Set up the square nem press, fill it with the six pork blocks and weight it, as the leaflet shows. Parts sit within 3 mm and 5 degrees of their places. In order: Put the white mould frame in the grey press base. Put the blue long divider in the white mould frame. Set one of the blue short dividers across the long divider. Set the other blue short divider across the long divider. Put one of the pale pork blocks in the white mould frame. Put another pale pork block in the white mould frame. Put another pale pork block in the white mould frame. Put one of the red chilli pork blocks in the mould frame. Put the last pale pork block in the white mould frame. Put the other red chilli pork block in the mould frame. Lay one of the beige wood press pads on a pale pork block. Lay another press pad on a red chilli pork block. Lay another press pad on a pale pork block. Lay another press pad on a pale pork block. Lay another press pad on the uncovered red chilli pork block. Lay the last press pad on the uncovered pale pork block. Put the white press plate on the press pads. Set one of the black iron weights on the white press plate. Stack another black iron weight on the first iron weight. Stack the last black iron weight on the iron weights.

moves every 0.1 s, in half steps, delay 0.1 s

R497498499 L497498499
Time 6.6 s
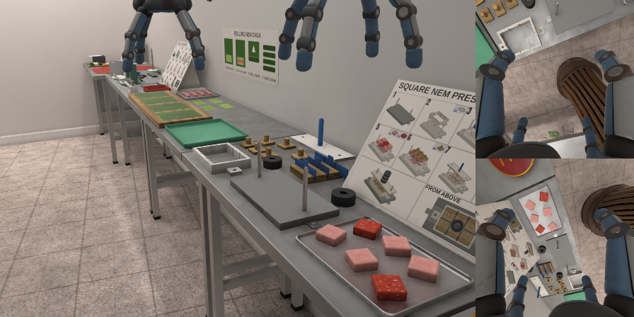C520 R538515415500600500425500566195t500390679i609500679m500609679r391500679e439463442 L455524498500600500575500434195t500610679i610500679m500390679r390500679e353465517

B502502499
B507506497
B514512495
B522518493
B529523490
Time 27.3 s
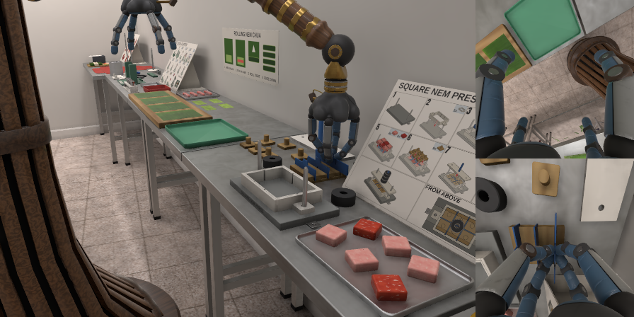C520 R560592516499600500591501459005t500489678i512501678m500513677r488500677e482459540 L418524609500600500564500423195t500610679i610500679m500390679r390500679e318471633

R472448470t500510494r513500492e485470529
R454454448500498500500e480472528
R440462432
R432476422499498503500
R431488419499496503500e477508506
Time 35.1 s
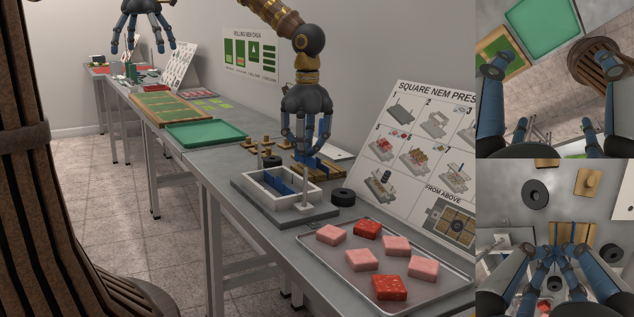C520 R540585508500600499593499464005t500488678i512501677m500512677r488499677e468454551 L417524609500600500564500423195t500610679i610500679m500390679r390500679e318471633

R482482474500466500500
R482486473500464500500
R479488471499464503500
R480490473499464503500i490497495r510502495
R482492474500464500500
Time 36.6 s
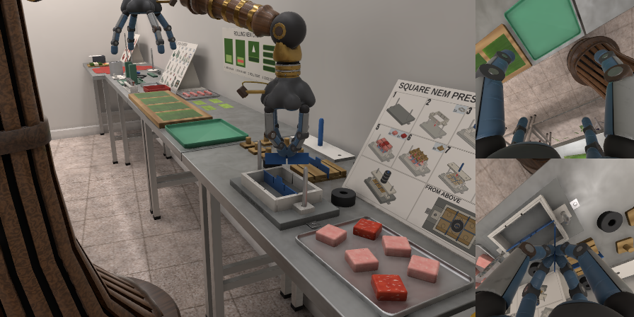C520 R526579491501600498579500561005t500488678i512501677m500512677r488499677e445471546 L417524609500600500564500423195t500610679i610500679m500390679r390500679e318471633

R482498474501464502500
R482498474500464500500
R480498473500464500500e473524478
R479498471501464502500t500508495i490496494m498491495r509504495
R482498473501466502500
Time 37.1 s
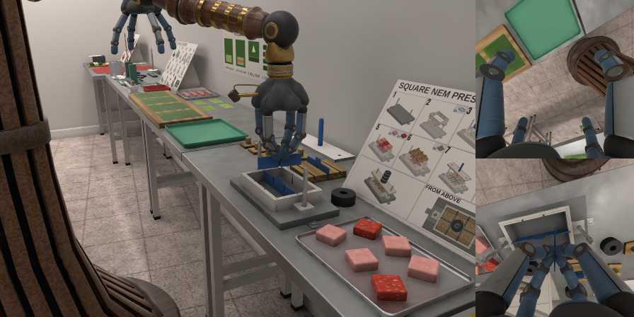C520 R521579484501600498553501585005t500488678i512501677m500512677r488499677e437479539 L417524609500600500564500423195t500610679i610500679m500390679r390500679e318471633

R483500476500468500500
R488512483500480500500
R493524492502492499500
R498520494
hold
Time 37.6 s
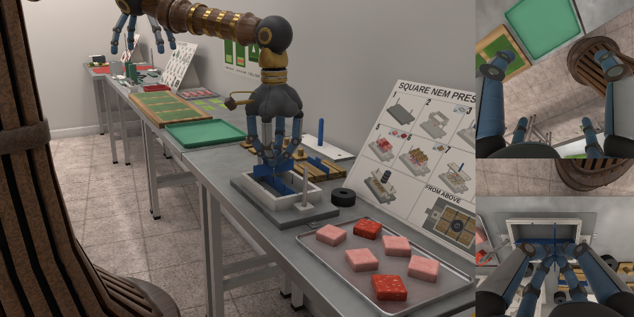C520 R517582480501600499536501593005t500488678i512501677m500513678r488500677e431485533 L417524609500600500564500423195t500610679i610500679m500390679r390500679e318471633

hold
hold
R500506500499500503500
R502514499499500504500
R503520497499500504500i490495494m497491495
R501520497
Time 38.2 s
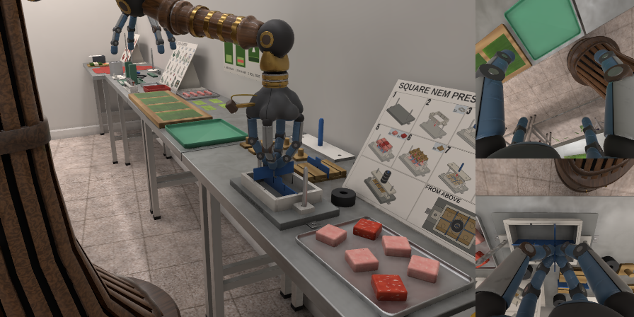C520 R518584480499600498536502593005t500488678i512501677m500513678r488500677e432486532 L417524609500600500564500423195t500610679i610500679m500390679r390500679e318471633

R499512496
hold
R499500498
hold
hold
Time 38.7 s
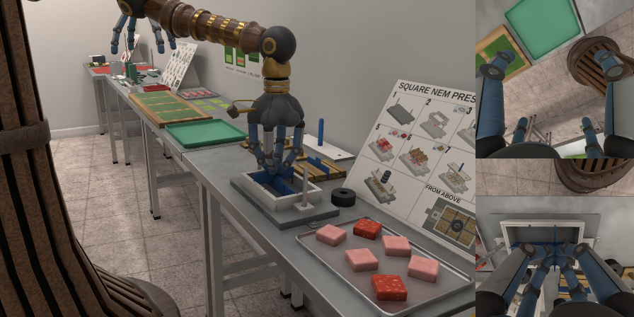C520 R518586480498600498536502593005t500488678i512501677m500513678r488500677e433487531 L417524609500600500564500423195t500610679i610500679m500390679r390500679e318471633

hold
R499508496
R499518498502500499500
R499520498
R497522499i491494495m496491495r509505496
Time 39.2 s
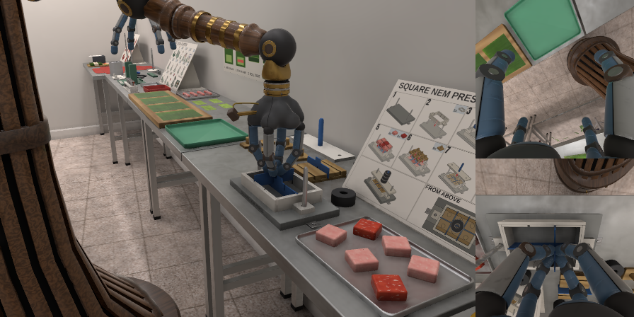C520 R518588480499600499536502593005t500488677i512501677m500512677r488500677e433487531 L417524609500600500564500423195t500610679i610500679m500390679r390500679e318471633

Rt500506497i490499495m500489494r511500495
hold
hold
hold
R499502498t500505497i492499495m498492496r507501496
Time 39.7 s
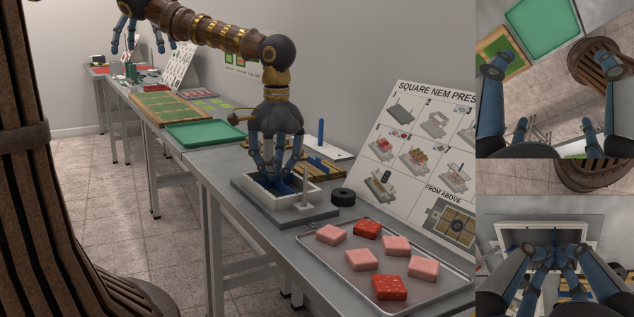C520 R518591480499600499536502593004t500488678i512501677m502512677r489499677e433488530 L418524609500600500564500423195t500610679i610500679m500390679r390500679e318471633

R499504498t500502499i497500499m499497499r503500499
Rt500499500i501500500m500501500r499500500
R499504498t500498500i502500500m500501500r499500500
Rt500498500i502500500m500502500r498500500e506498504
Rt500497500i503500500m500503500r497500500
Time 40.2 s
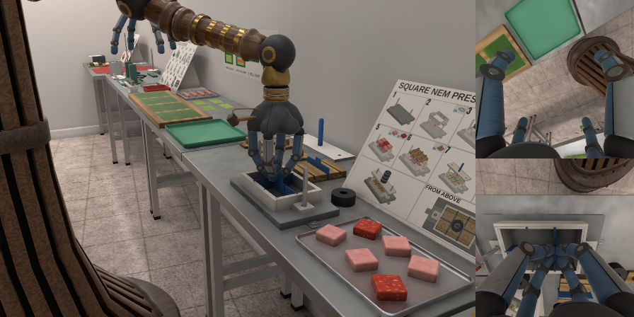C520 R518591480499600499536502593007t500487678i513501677m502513678r488499677e433488530 L417524609500600500564500423195t500610679i610500679m500390679r390500679e318471633

Rt500493500i507499500m500507500r492500500
Rt500492501i509499501m499509501r490501501
Ri508499502m499507501r490501502
Rt500498501i503499502m499503501r496501502
R499496498
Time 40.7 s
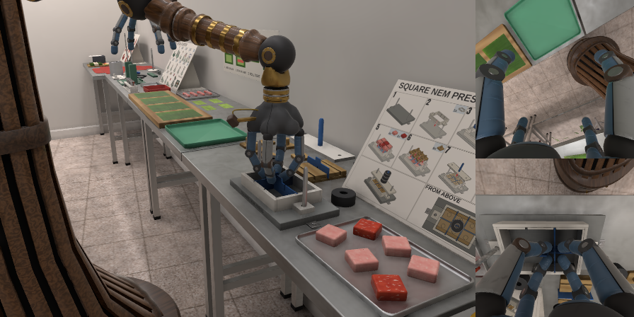C520 R518591480499600499536502593024t500478678i522500678m501522678r478500678e433488530 L417524609500600500564500423195t500610679i610500679m500390679r390500679e318471633

R499478498r501500500
R501462497500498500500
R506464504500486500500
R512476509500474500500
R518486515500468500500
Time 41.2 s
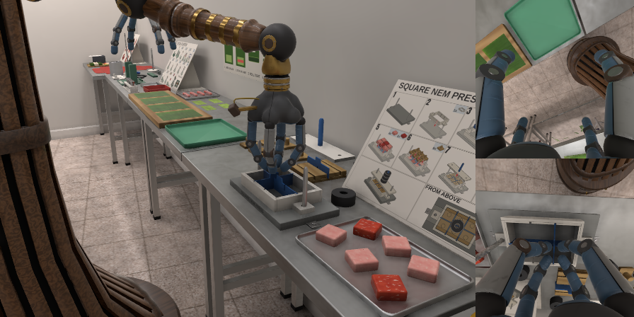C520 R519585481499600499529502596024t500478679i522500679m501522679r478500679e432487531 L417524609500600500564500423195t500610679i610500679m500390679r390500679e318471633

R523492522500466500500
R525498523500466500500e502512482
R526500525502466499500
R523498524502466499500
R519500519502466499500
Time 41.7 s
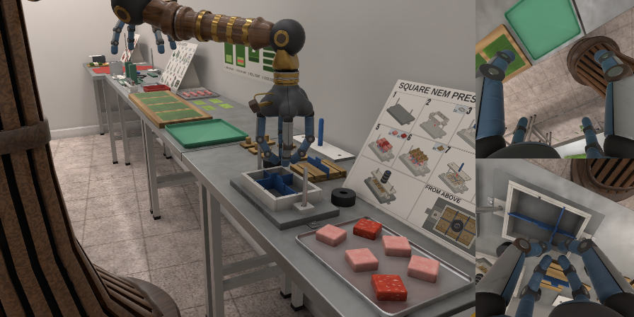C520 R525583488499600498497502600024t500478679i522500679m501522679r478500679e431491526 L418524609500600500564500423195t500610679i610500679m500390679r390500679e318471633

R519500519502464499500
R520500520502464499500
R523500522502464499500
R525500523501464497500e512514479
R528500524501466497500
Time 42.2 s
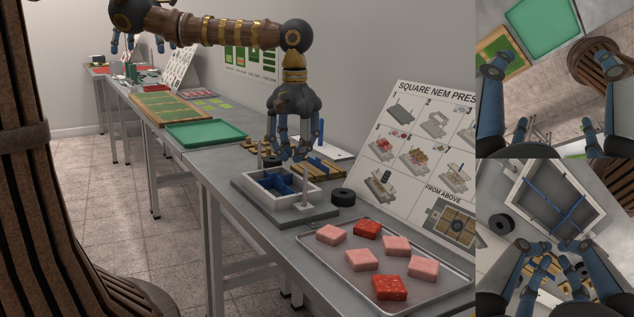C520 R531583494500600498463502593024t500478679i522500679m501522679r478500679e431496519 L417524609500600500564500423195t500610679i610500679m500390679r390500679e318471633

R529500528502466499500
R527500529500464500500
R530500530502464499500
R532500529502464499500e526506484
R532500531501464497500e528504490
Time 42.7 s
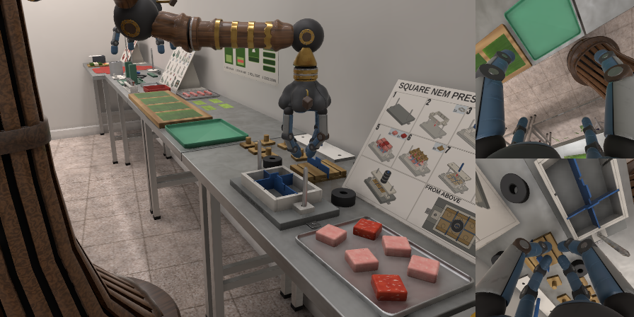C520 R539583502500600498434501576024t500478679i522500679m501522679r478500679e435500512 L417524609500600500564500423195t500610679i610500679m500390679r390500679e318471633

R530500532501464497500e526502491
R530500530502466499500
R529500528502466499500
R525504523501466497500
R516514515501476497500
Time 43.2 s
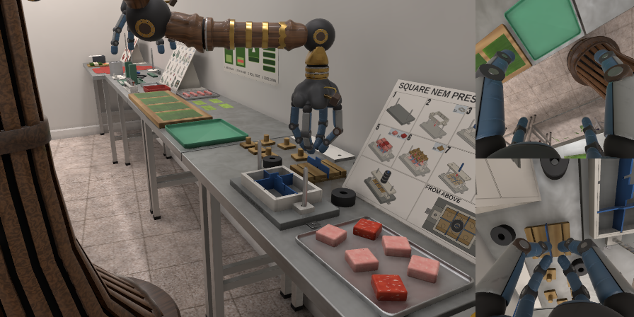C520 R548584511501600499413501549024t500478679i522500679m501522679r478500679e443500510 L417524609500600500564500423195t500610679i610500679m500390679r390500679e318471633

R508522506502490499500
R503516501
R499504498501500497500
hold
hold
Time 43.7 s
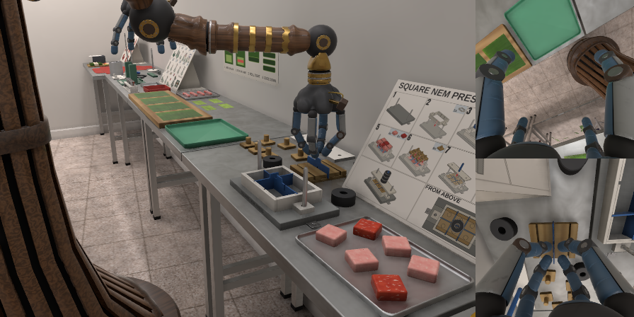C520 R550587513502600499409502542024t500478679i522500679m501522679r478500679e446501508 L417524609500600500564500423195t500610679i610500679m500390679r390500679e318471633

R503510497502498499500e506496506
R505522496
R503526497502498499500
R499522498t500503500i497500500m499498500r503500500
R499514496t500505500i495500500m499496500r505500500
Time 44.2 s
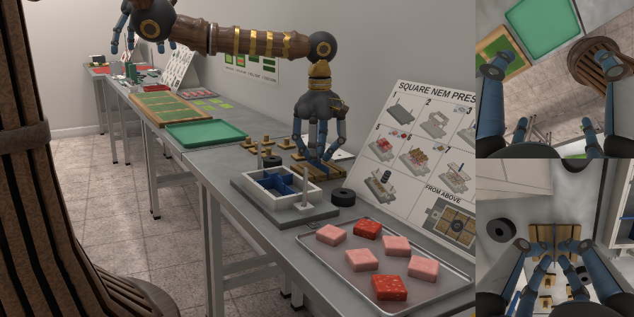C520 R550592513502600500409502541024t500478679i522500679m501522679r478500679e447501508 L418524609500600500564500423195t500610679i610500679m500390679r390500679e318471633

R499506498i494500500m500496500
R499502498t500505500i494500500m500495500r505500500
Rt500505500i495500500m500495500r505500500
Rm500495500
Rt500502498i495500497m500497498r503500498
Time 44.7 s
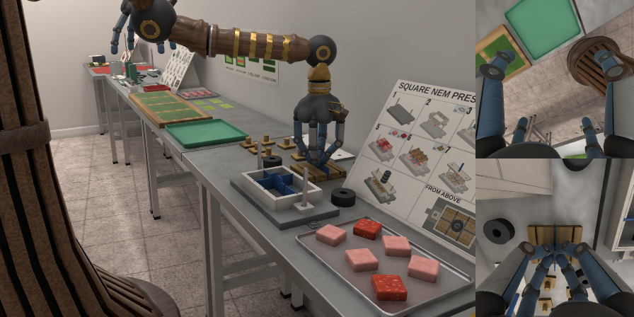C520 R550593513502600500409502541011t500486679i515500680m500516679r485500679e447501507 L417524609500600500564500423195t500610679i610500679m500390679r390500679e318471633

Rt500504496i491500494m500493495r507500495
Rt500506496i488499493m500491494r510500494
R499496498t500507496i488499493m500490494r511500494
R499476496
R498456494500502500500r509501495e493496511
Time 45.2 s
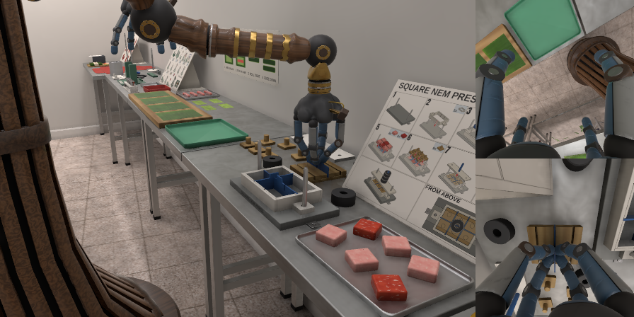C520 R550592513502600500409502541006t500487677i512501678m500513677r488499677e447501507 L417524609500600500564500423195t500610679i610500679m500390679r390500679e318471633

R492458484500514500500e488496513
R484470472500526500500e486498509
R478480463501534502500e484498508
R477486459501536502500e484496510
R476488457501536502500e484496510
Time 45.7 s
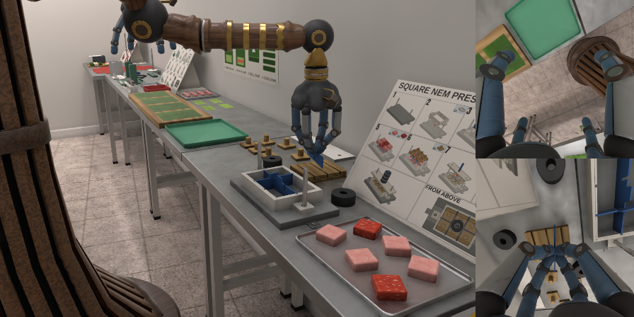C520 R547584507503600500419502559006t500487677i512501678m501513677r488499677e442501509 L417524609500600500564500423195t500610679i610500679m500390679r390500679e318471633

R476486456501536502500i488497494m499492496e485496512
R473486454501536502500e486494515
R471486453499538503500
R472486452499538503500
R475488454501536502500
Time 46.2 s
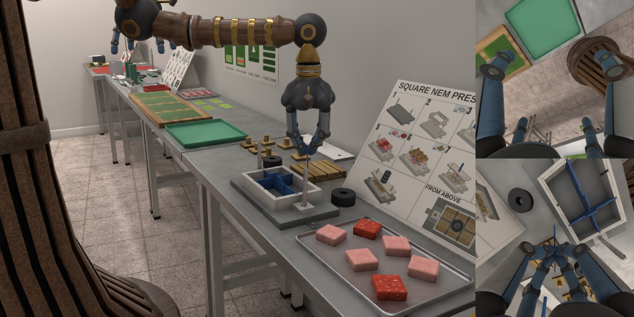C520 R539580495502600500444501583006t500487677i512500678m500513677r488499677e436500512 L417524609500600500564500423195t500610679i610500679m500390679r390500679e318471633

R476490456501536502500
R476490457499538503500e501484527
R477492459499538503500e504482530
R478494463501536502500
R481494464501536502500
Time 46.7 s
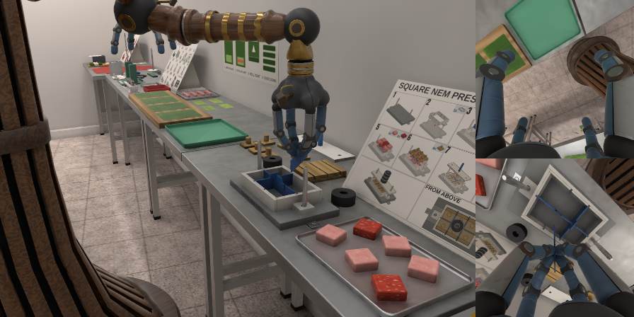C520 R533577484501600500477500597006t500487677i512500678m500513677r488499677e434496518 L417524609500600500564500423195t500610679i610500679m500390679r390500679e318471633

R481496464499538503500
R482498466499536503500t500507496i488496492
R479500465500532500500
R476500457500534500500
R473502454499536503500e517486519
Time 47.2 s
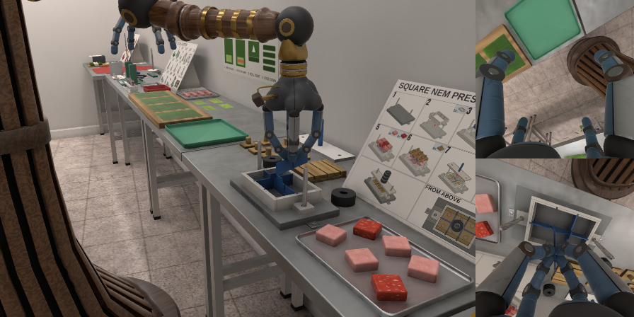C520 R527577475501600500510500599006t500487677i512500678m500513677r488499677e436493523 L417524609500600500564500423195t500610679i610500679m500390679r390500679e318471633

R480504461499536503500e522484520
R487510475500532500500
R493520487500520500500
R499530496
R499520498
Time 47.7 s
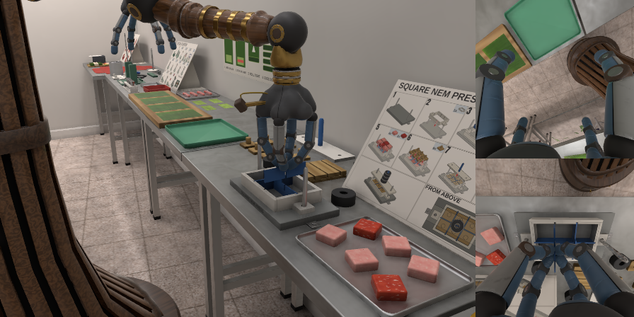C520 R523580468500600500536500593006t500487677i512500678m500513677r488499677e440490527 L417524609500600500564500423195t500610679i610500679m500390679r390500679e318471633

R499506498
hold
hold
R499508498501500502500
R501516497501502504500
R501522497
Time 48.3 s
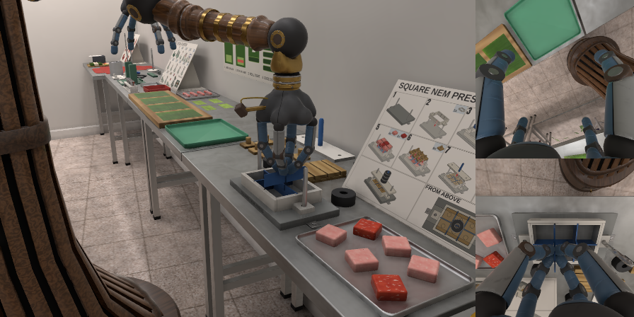C520 R523583468500600500536500593006t500487677i512500678m500513677r488499677e440491526 L417524609500600500564500423195t500610679i610500679m500390679r390500679e318471633

R499522498i488495493m498493496r509502495
R499512496
R499502498500500500500
hold
hold
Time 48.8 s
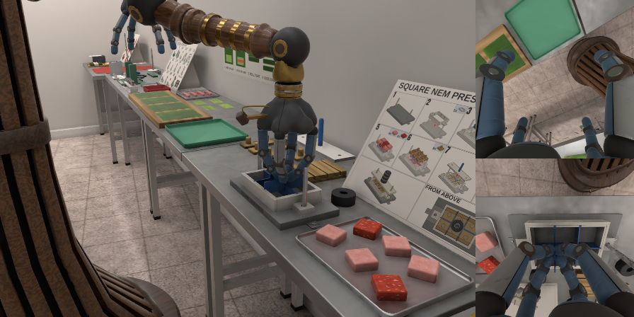C520 R523587468498600500537500593006t500487677i512500678m500513677r488499677e441491525 L417524609500600500564500423195t500610679i610500679m500390679r390500679e318471633

R499516498499500503500
R501528497
R501520496499500503500
hold
R499500496
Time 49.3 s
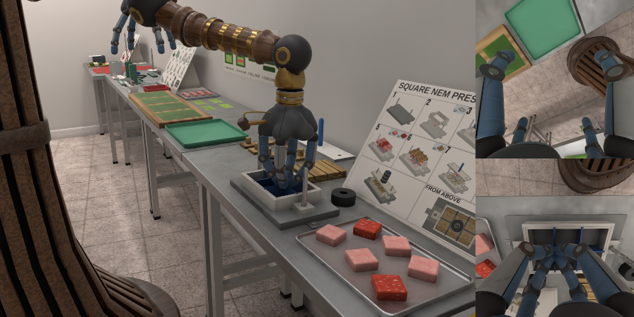C520 R523591468496600499537502593006t500487677i512500678m500513677r488499677e442492523 L417524609500600500564500423195t500610679i610500679m500390679r390500679e318471633

hold
Rt500506497i491496495m498495497r506502496
R499502498t500502499i497499498m499498499r502501499
R499504498t500499500i501500500m500501500r499500500
Rt500499500i501500500m500501500r499500500
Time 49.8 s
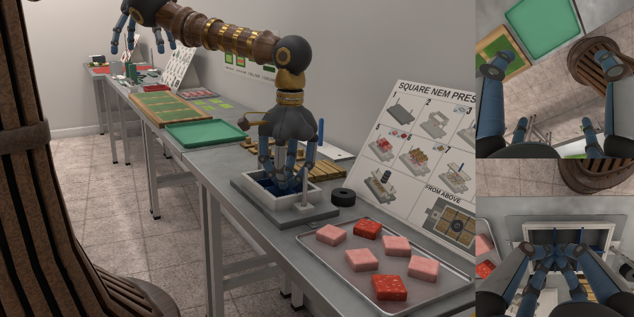C520 R523591468496600499537502593007t500487678i513500678m500513677r487499677e442492523 L417524609500600500564500423195t500610679i610500679m500390679r390500679e318471633

Rt500498500i502500500m500502500r498500500
R499502498t500497500i502499500m500503500r497500500
Rt500494500i506499500m499506500r494500500
Rt500493500i508499500m499508501r492501501
Rt500496501i507500501m499505502
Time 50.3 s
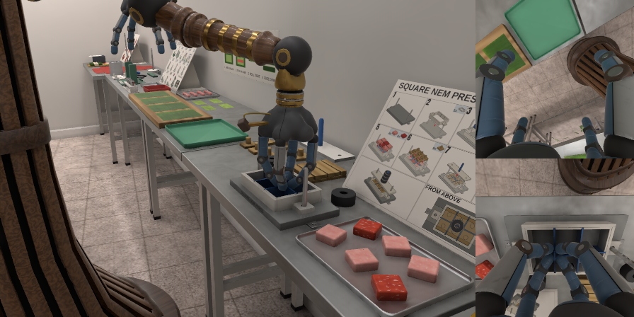C520 R523591468496600499537502593016t500482678i517500678m500517677r483499677e442493523 L417524609500600500564500423195t500610679i610500679m500390679r390500679e318471633

Rt500498501i504500501
Ri501500501r499500501
R501496497
R501482496
R500468494e504492511
R505464483500490500500e504500501
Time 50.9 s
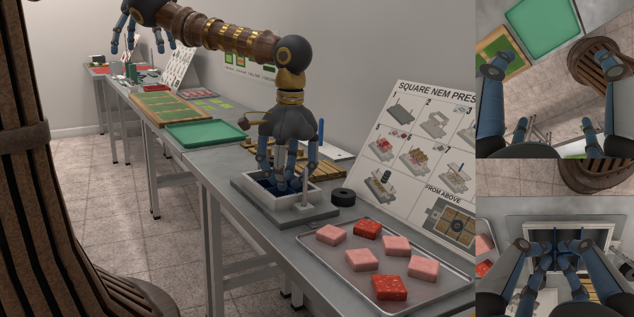C520 R523590468496600499537502593024t500478679i522500679m500521679r478500679e442492523 L417524609500600500564500423195t500610679i610500679m500390679r390500679e318471633

R510466473502480499500
R512472468502478499500
R511480471500480500500
R507490483500488500500
hold
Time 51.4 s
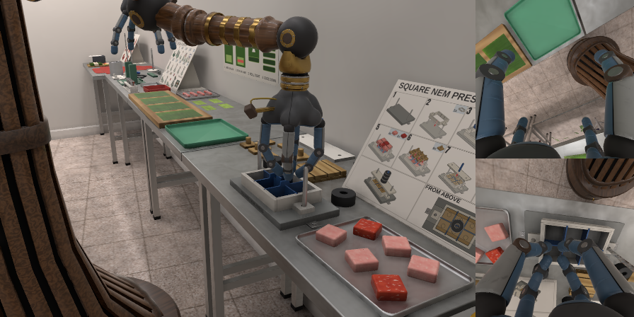C520 R525581462497600499522502597023t500478679i522500679m500521679r478500679e442495520 L417524609500600500564500423195t500610679i610500679m500390679r390500679e318471633

hold
hold
hold
Rt500499500i501500500m500501500r499500501
Rt500487504i517500506m500513504r483500506
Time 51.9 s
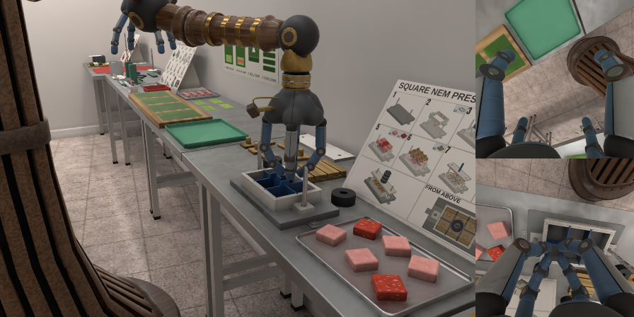C520 R526581462497600499521502598023t500478679i522500679m500521679r478500679e442495519 L417524609500600500564500423195t500610679i610500679m500390679r390500679e318471633

Rt500460509i560500508m500542509r440500508
Rt500437506i591500498m500570504r409500497
Rt500428496i597500480m500571497r403500480
Rt500449492m500553492r435500477
Ri533500482m500528493
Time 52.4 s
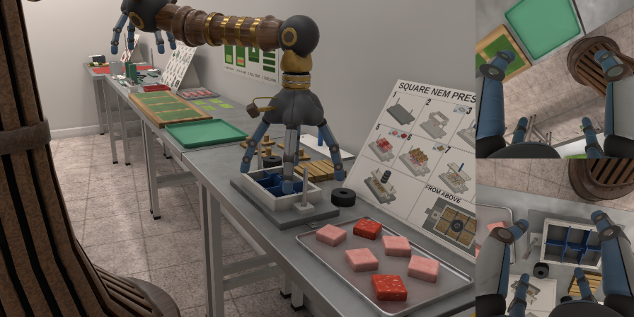C520 R526581462497600499521502598165t500406684i617500677m500591685r383500677e442495519 L417524609500600500564500423195t500610679i610500679m500390679r390500679e318471633

Rt500491497i516500489r484500489
Ri513500490r487500490
hold
R501498496502498499500t500506499m500498499
R505492485502492499500t500512500m500492500
